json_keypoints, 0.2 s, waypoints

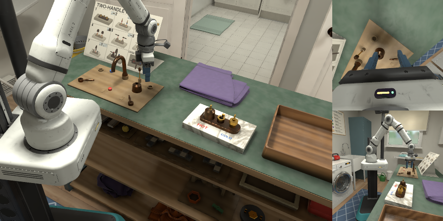R 301 437 113, 1 0 -100, 32 -95 0, 56. Base. Camera 461 -622 753, -5 79 -61, 99 10 6
{"arm": {"points": [299.7, 437.0, 232.5, 288.8, 473.0, 112.3, 312.9, 400.7, 112.7]}, "base": [0.0, 0.0, 0.000]}

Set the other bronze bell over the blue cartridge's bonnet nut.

{"arm": {"points": [263.8, 456.3, 212.6, 252.4, 492.7, 92.6, 276.6, 420.4, 92.6]}, "base": [0.2, 0.0, 0.000]}
